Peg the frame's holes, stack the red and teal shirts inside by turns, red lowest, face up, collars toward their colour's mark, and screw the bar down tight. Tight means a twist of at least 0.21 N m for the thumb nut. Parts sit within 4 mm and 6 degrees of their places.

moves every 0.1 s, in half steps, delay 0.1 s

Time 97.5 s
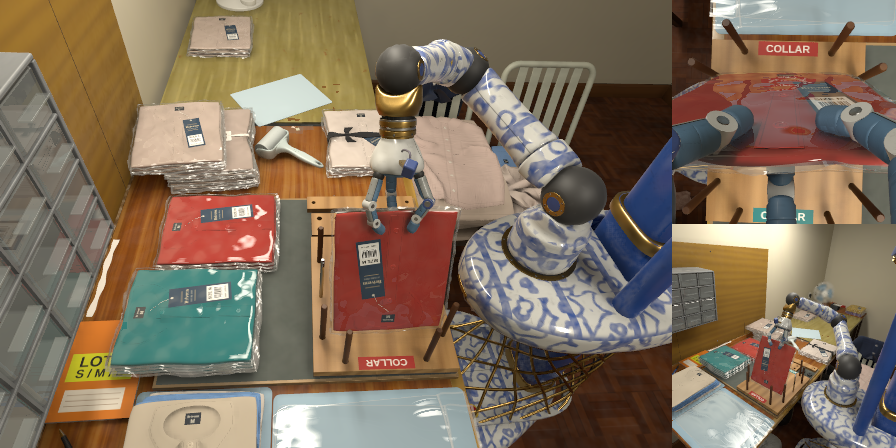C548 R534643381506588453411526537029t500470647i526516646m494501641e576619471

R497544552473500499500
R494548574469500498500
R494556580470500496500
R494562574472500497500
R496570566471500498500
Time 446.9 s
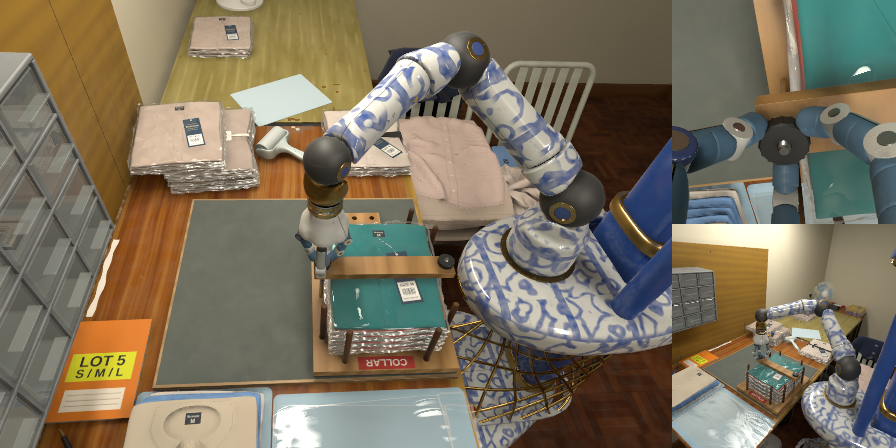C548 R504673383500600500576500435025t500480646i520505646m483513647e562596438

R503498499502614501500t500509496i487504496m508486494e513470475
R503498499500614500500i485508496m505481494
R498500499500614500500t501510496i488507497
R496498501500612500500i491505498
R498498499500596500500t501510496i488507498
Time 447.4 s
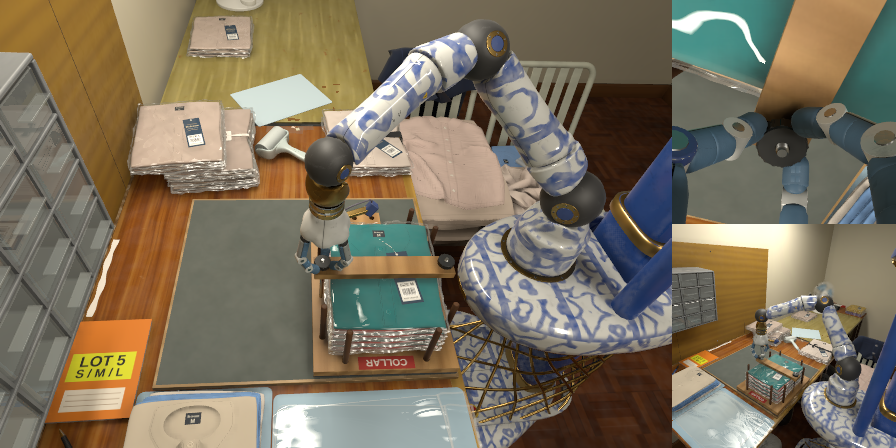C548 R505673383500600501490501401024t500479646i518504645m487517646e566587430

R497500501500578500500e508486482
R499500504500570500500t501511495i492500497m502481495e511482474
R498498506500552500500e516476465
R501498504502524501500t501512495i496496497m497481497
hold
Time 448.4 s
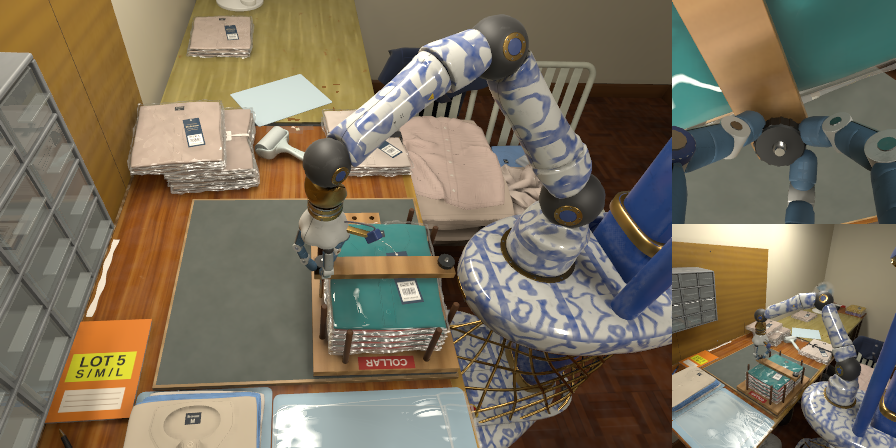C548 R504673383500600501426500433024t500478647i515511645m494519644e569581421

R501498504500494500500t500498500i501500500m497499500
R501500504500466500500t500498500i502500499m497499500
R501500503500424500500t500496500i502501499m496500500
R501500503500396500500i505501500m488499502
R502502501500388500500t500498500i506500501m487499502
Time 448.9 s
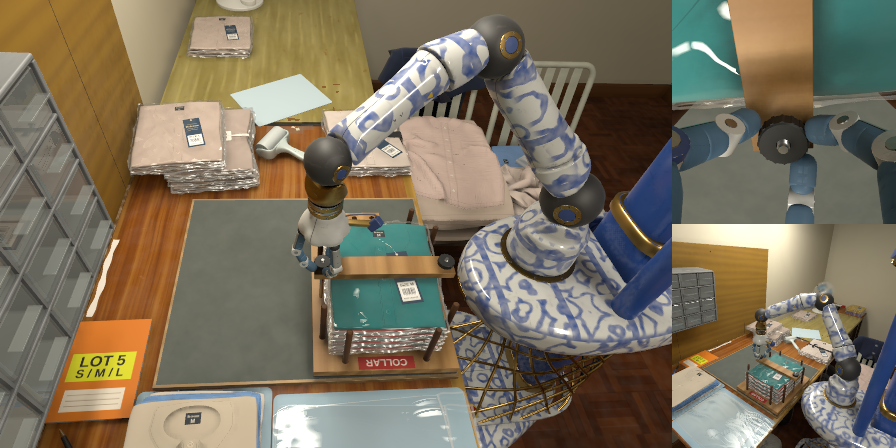C548 R504673383500600501457500410032t500474647i518514646m490520644e569582424

R502502501500388500500m489495502
R502502501500388500500m494495501e486528535
R500500500500416500500
R499500502500462500500m499498500
Rm499499500
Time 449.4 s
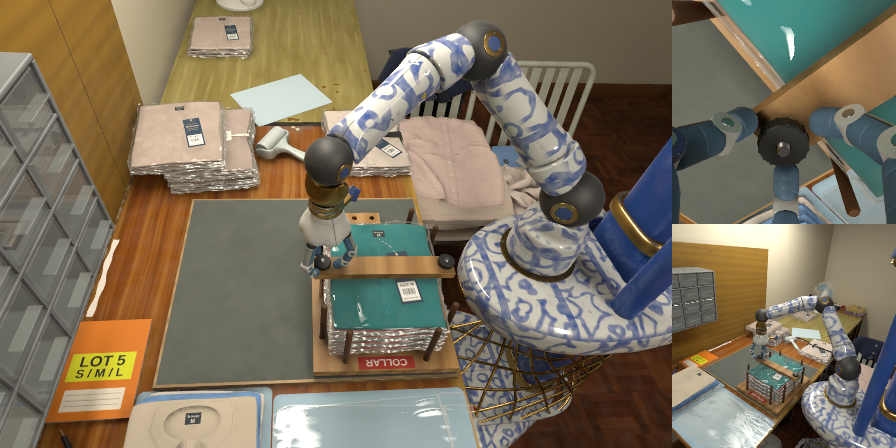C548 R504673383500600500545501411038t500473647i523513646m477515646e566588431

hold
Rt500501500m500499500
Rt500506500i496498500m504497500
hold
Rt500506500i496498500m504497500
Ri496497500m504497500
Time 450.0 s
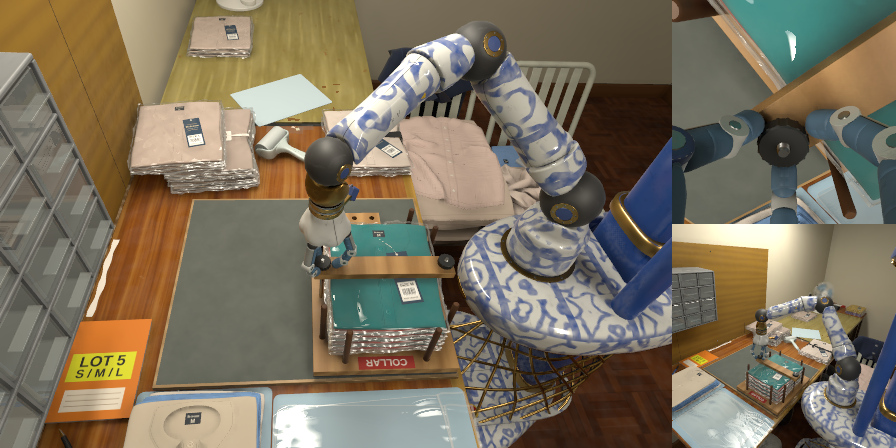C548 R504674383500600500546501411031t500477647i520512647m479512647e566588432

Rt500501499i496497500m500500499
Rt500500499i496497500m500500499
Rt500509497i492495496m510494496
Rt500521491i478488487m525486487
Rt500527486i472484480m531482480
hold
Rt500524487
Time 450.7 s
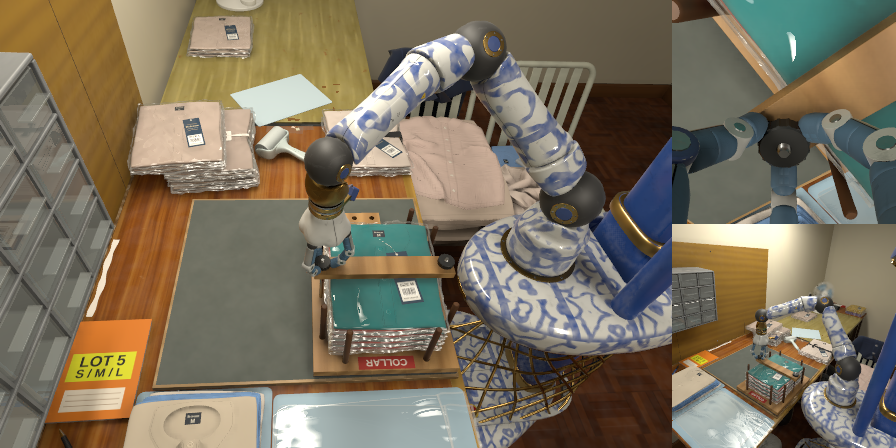C548 R504674383500600501545501411024t500480647i517509646m481511646e566588432

Rt500527485i469483477m533481477
Rt500530482i466481473m536479473
Rt500532479i464479468m538478468
hold
Ri464480469
hold
R501498498500504500500
R501498498500510500500
R501498498500514500500
R501498498500516500500
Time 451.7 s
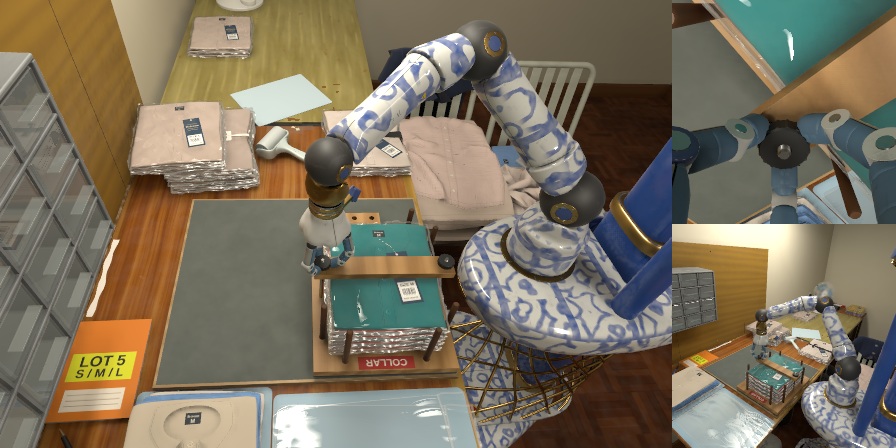C548 R504674384499600500542501409023t500481646i516509646m482511646e566588432

R501498498500516500500
R501498498500516500500
R501498498500516500500
R501498498500516500500t500531481i462484469m536474469
R501498498500512500500
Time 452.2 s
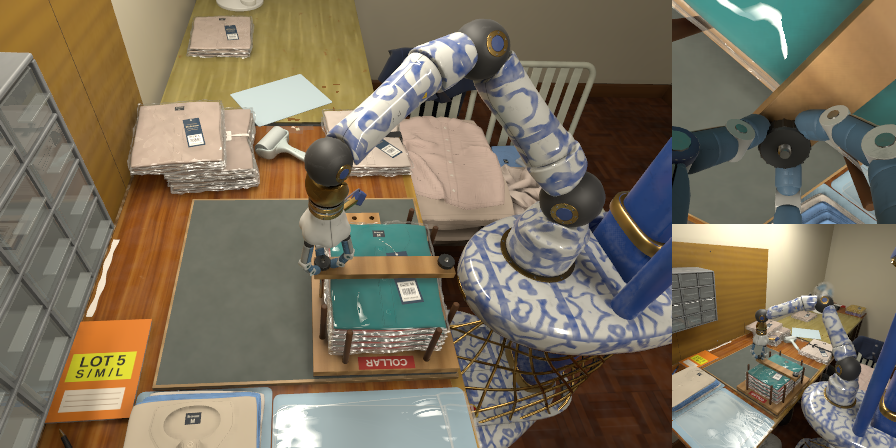C548 R504674383499600500526500404023t500481646i518506645m484513646e566587430

hold
Ri460486469m534473469
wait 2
R500498500500506500500i460487469m533472469
R500498500500510500500
R501498498500514500500
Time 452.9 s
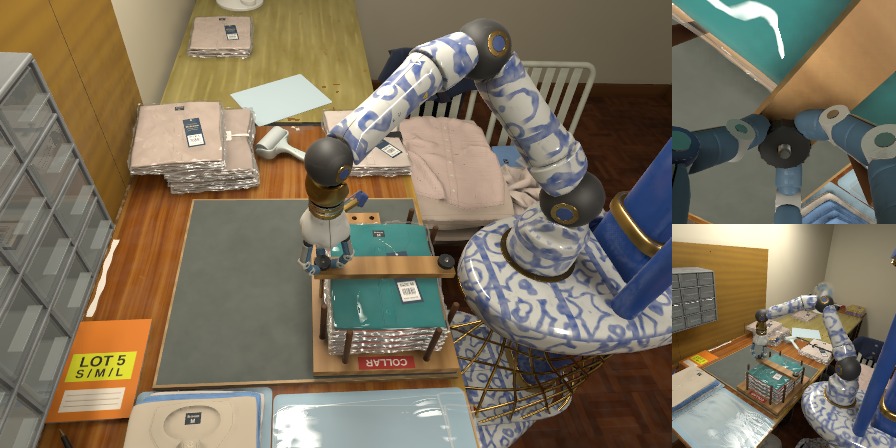C548 R504674383499600500521500402022t500482646i518506645m484513646e566587430

R501498498500516500500i459488469m533470469
R501498498500514500500
R500498500500514500500i458490469m532469468
R500498500500512500500
Ri458492469m531468468
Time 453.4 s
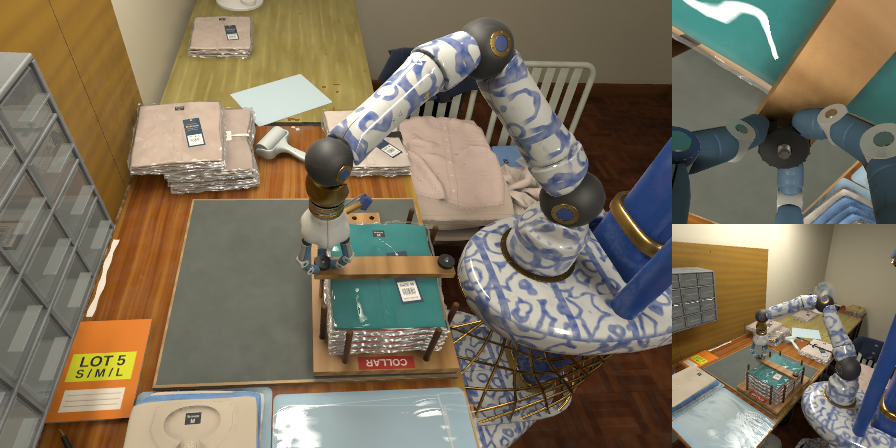C548 R504674383499600501511501401022t500482646i518505645m485514646e567586429

Rm530467469
hold
Rt501530481i458494469m530466468
R499496497500506500500
R499496497500512500500
R498498499500516500500t501530481i457495469m529465468
R500498500500518500500
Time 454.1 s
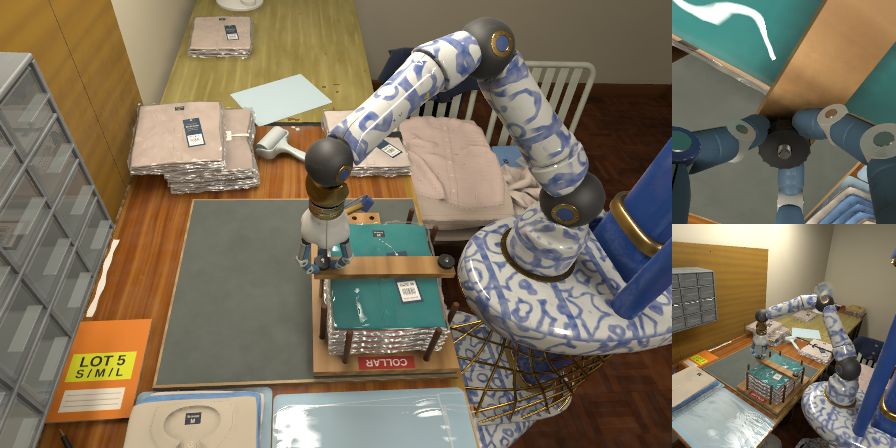C548 R504674383499600501505501400022t500482646i518504645m485515645e567585428

R498496499500514500500t501530481i457497469m528463468
hold
Rt501530482i456499470m528462468
Rt501530482m527461468
Rt501528483i457498471m528462468
Rt501515493i475496487m520480486
Rt500499500i499500500m501500500
Ri500501500m499500500
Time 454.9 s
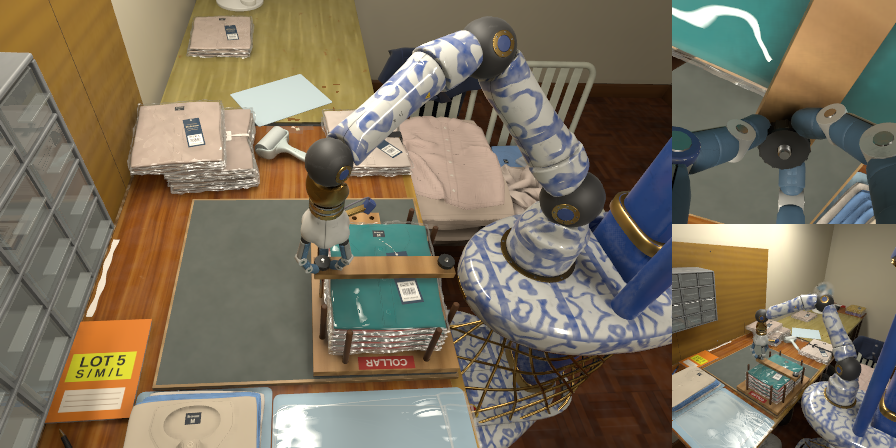C548 R504674383499600501498501400022t500482646i518504645m486515646e567585427

Rt500499500i500502500m497500500
Rt500499499i500503499
Rt500498499i501503499m497500500
Rt500490500i507509500m491502501
Rt500485501i513513501m485504501
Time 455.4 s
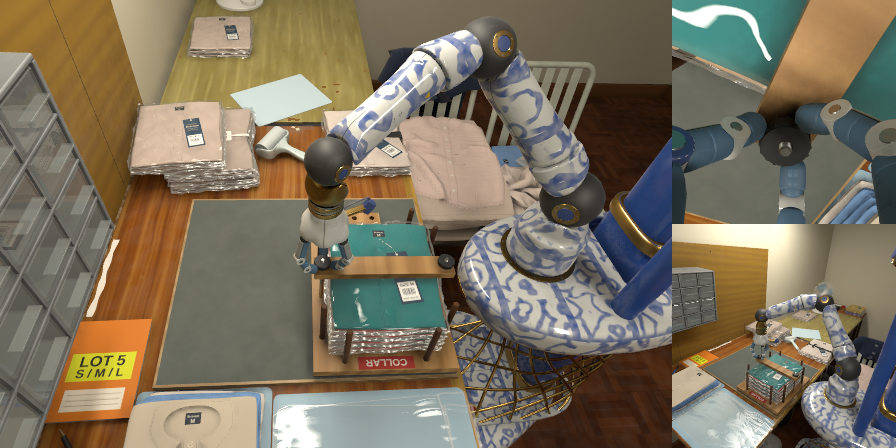C548 R504673383499600501497501400029t500479646i522504646m483517646e567585427

Rt500482501i516515501m482505501
R502500501t500487500i511510500
Ri505505500
Rt500497500
hold
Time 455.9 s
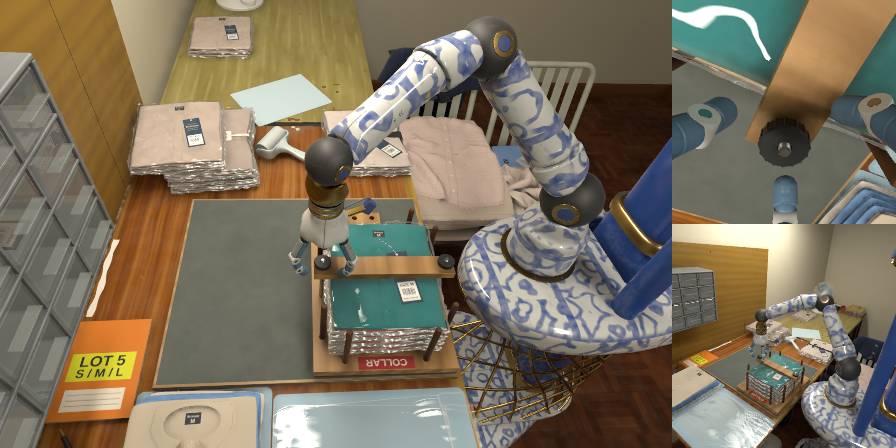C548 R504673383499600501496501400068t500458646i537521646m464522647e567585427

hold
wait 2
R500486500
R500466500
R500440500
R500416500e520482496
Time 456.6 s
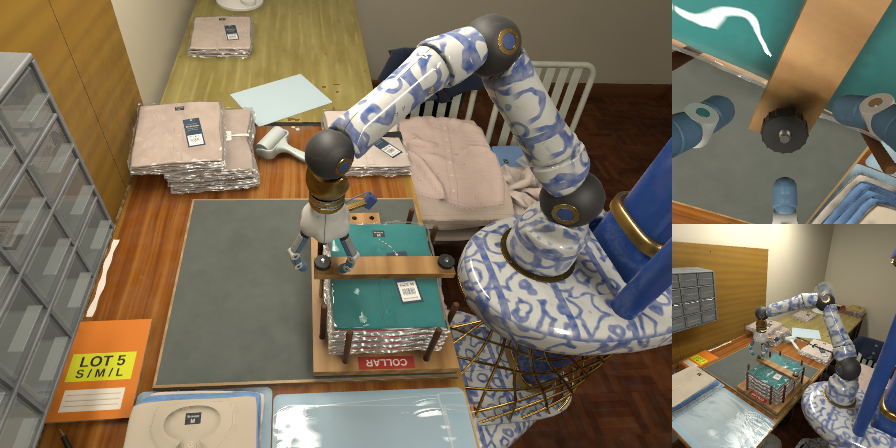C548 R504670383499600501497501400070t500457646i537521646m463522647e569583427

R501402498e521482494
R500402500
R500428500
R500468500
hold
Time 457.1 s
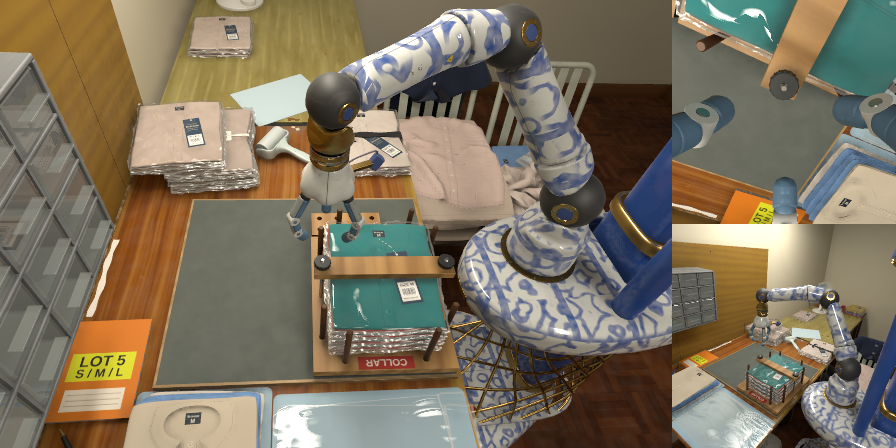C548 R504647383499600501496501400070t500457646i537521646m463522647e574578425

R500500500
Rm500499499
R529504502500480500500t500506500i495498500m505496499
R575512504500448500500t500512500i490495500m510493500
R607514509500428500500t500512500i490494500m510494500e576468539
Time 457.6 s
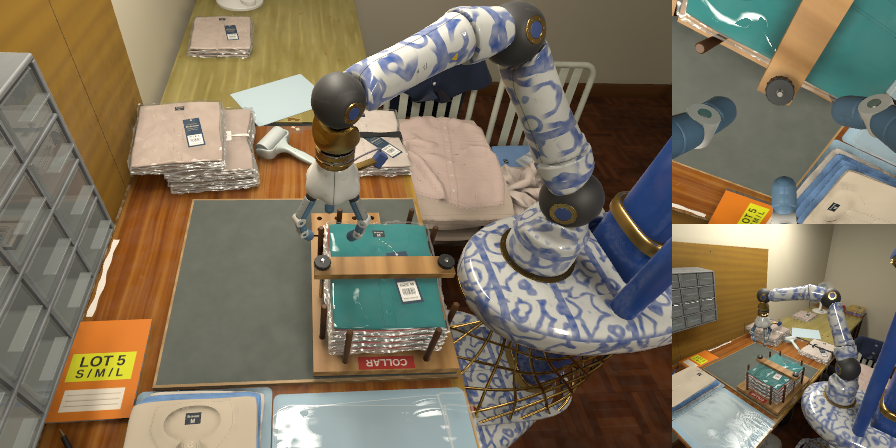C548 R506647383499600501502501400067t500458647i537521646m464521646e576577425

R613516509501424498500t500505499i494496499m506497499e565486558
R611516509499422497500t500516495i480488492m520489492e555500568
R611516509499422497500t500501500i499500500m501500500e553508569
R614516507501422498500t500509498i489494497m511494497e544518570
R612516507501422498500t500494503i507505504m492504504
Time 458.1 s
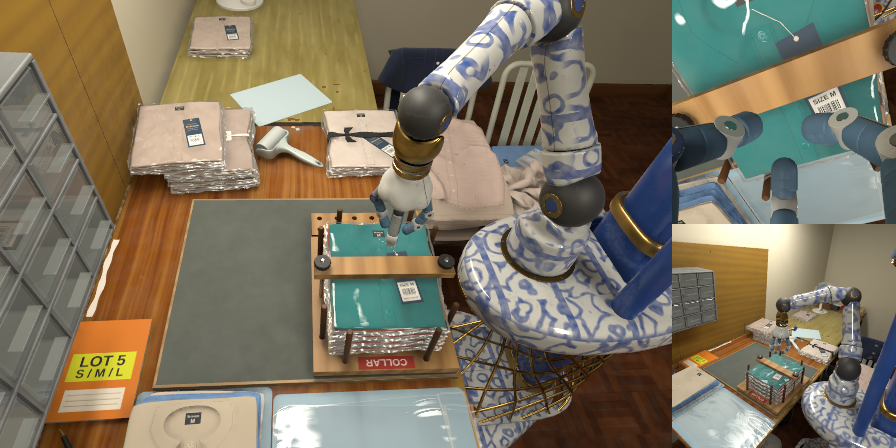C548 R539652385499600501572501430032t500475645i520512644m480512644e594573440

R605520509499426496500
R597528508499434496500t500494502
R575542504499454497500
R546556503501478498500
R523546501501492498500i501500500
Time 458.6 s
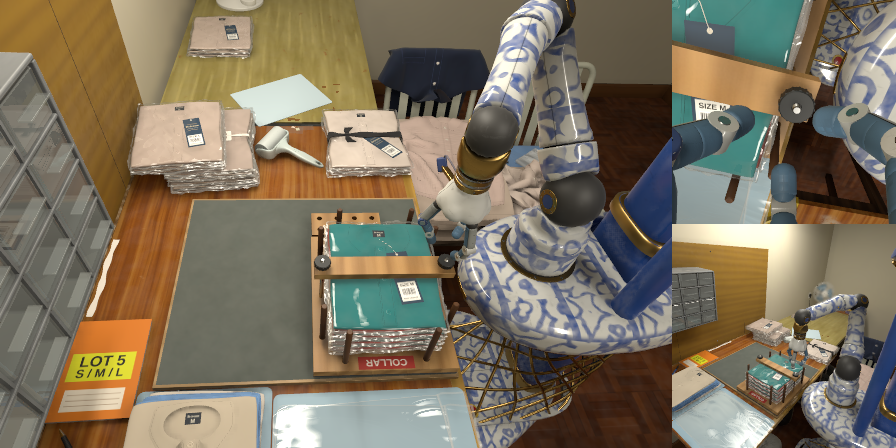C548 R564660386499600500598501479043t500470647i525515647m475514647e601582456

R508520501
hold
hold
hold
hold
R498512499t500501500i499499500m501499500
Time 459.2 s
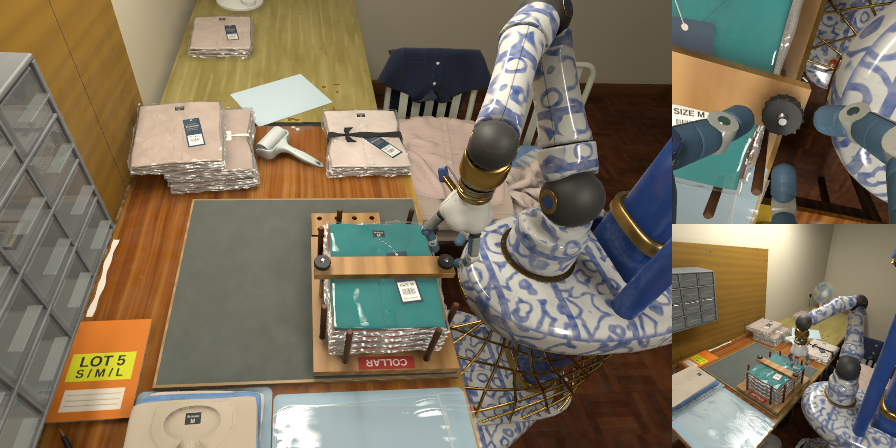C548 R566665386500600501598500481043t500470647i526515647m474515647e600583457

R498524499t500505498i495497498m506497498
R500526500t500502500i498499500m501500500
R500526500
R500526500
R500524500
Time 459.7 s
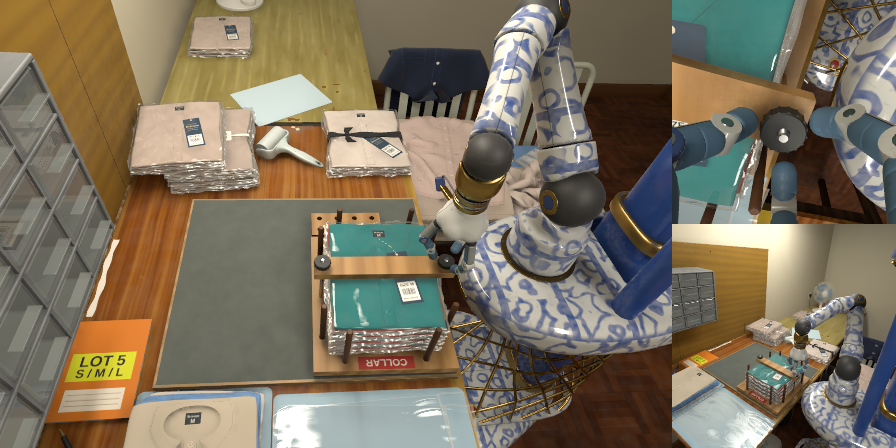C548 R566671386500600501598500481039t500472647i524514646m476514647e598583456

R500514500
hold
hold
Rt500503500i498499500m503498500
Rt500505500i496497500m505497500
Rt500505500i496497500
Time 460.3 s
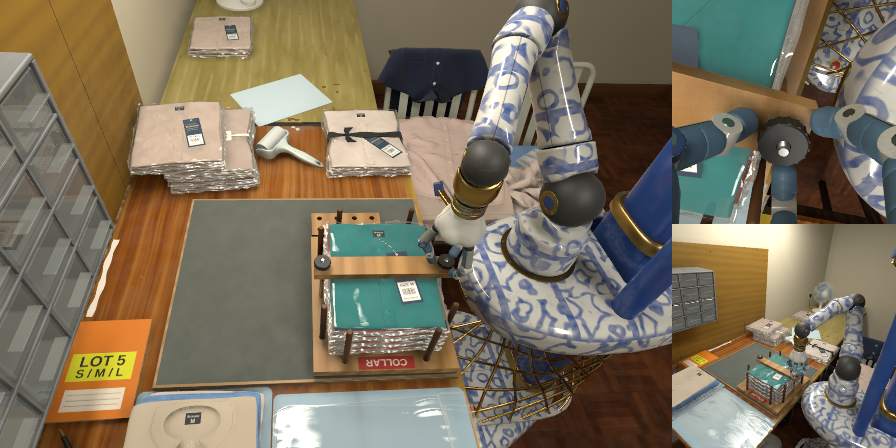C548 R566674386500600501598500481039t500473647i524514647m476514647e597582455

Rt500505500i495497500m505497500
Rt500505500i495498500m505497500
Rt500503500i498499500m505497500
Rt500512494i485491492m515491492
Rt500524486i471483479m529483479
Rt500533478i461478467m538478466
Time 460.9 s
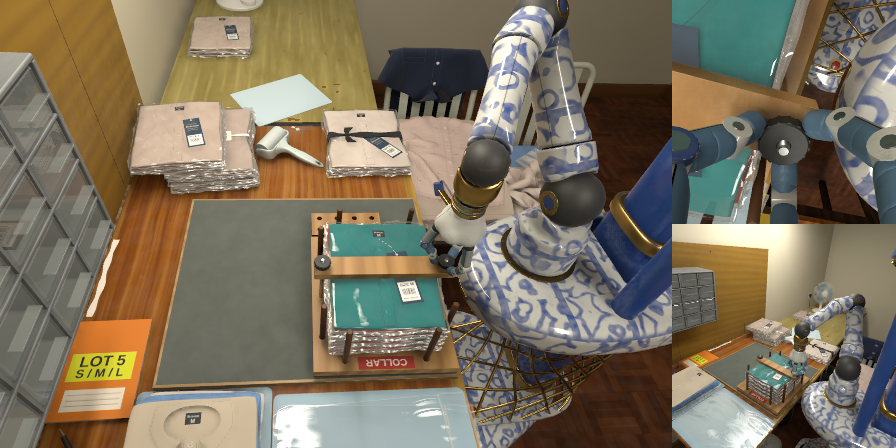C548 R566674386500600500598500481026t500479647i519511647m482511647e597582455

Rt500531480i463478469m537478468
hold
hold
R500498500
hold
hold
R499498497
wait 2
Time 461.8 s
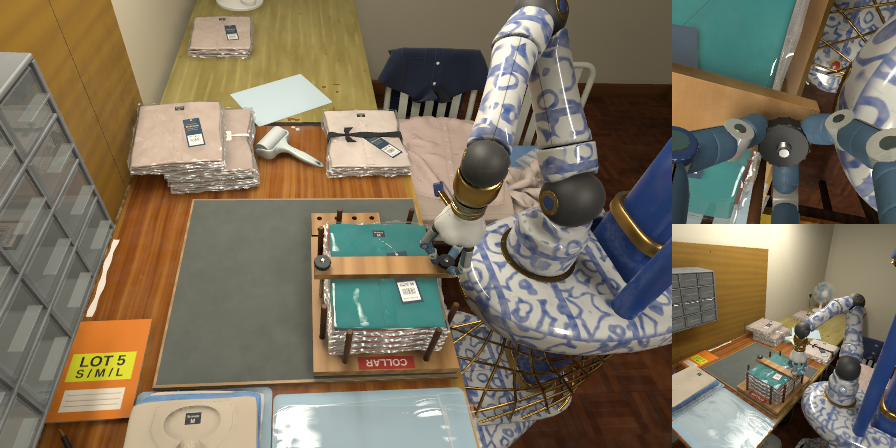C548 R566674386500600500598500481023t500481646i517511646m484511646e597582455

R500498500498506499500
R500498500498514499500
R499498497500518500500
R501498498502516501500i464477470m534476469
R500496500500516500500
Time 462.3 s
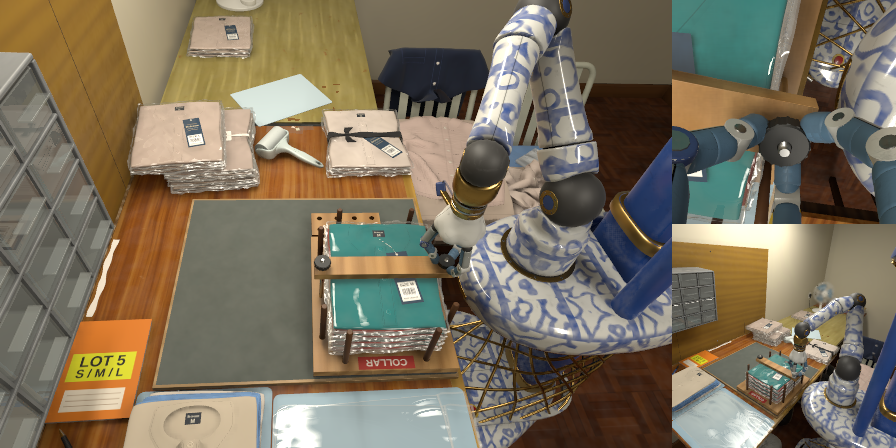C548 R565674386500600500596500473023t500481646i518510646m485512646e598581454

R500498500500516500500
R500498500500518500500i462480469m532474470
R500496500500518500500
R499496502500516500500
R499498502498516499500i460483470m529472471
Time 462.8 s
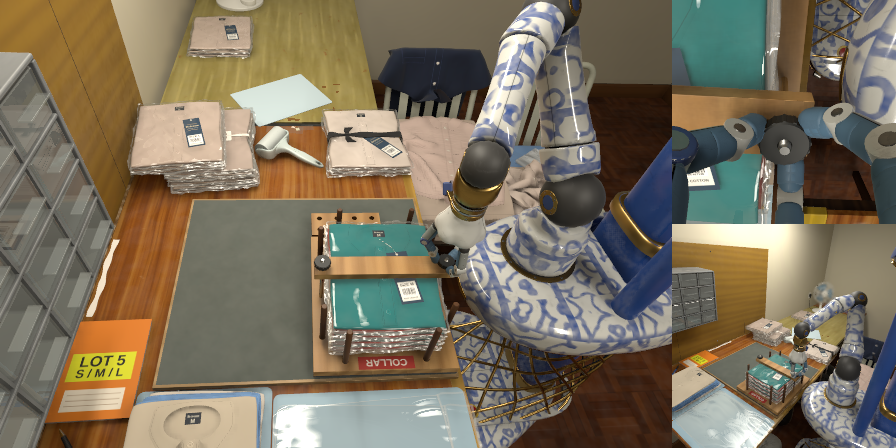C548 R565674386500600501591500459023t500480646i520507646m487513645e600578451

hold
R499496502500504500500m528471471
Ri459485469m527470471
hold
R501498503500504500500t501530481m527469471
